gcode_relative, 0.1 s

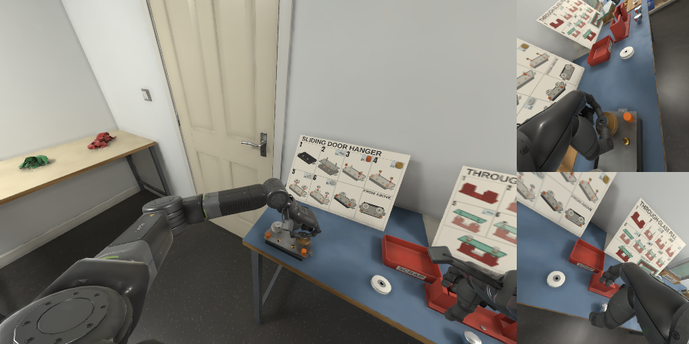R 438 -211 137, -1 0 -100, 98 -20 -1, 59, tips 15 10 124, 23 84 125, 6 84 125, -10 40 67, -22 39 60. L 501 128 42, 1 0 -100, -58 81 0, 11, tips 18 -28 107, 18 -64 109, 6 -45 63, -10 -42 56, -22 -42 51. Base. Camera 79 47 577, 71 44 -55, 52 -85 -1

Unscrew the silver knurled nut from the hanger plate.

T1 G91 G1 X0.0 Y0.0 Z0.0 A0.0 B0.0 C0.0 S59.7
T2 G91 G1 X-0.3 Y0.0 Z0.3 A-0.1 B-0.1 C9.1 S0.0
T2 M100 (thumb) 1.0 1.7 2.1
T2 M100 (index) -0.1 -1.0 1.1
T2 M100 (ring) 0.5 -1.6 -1.6
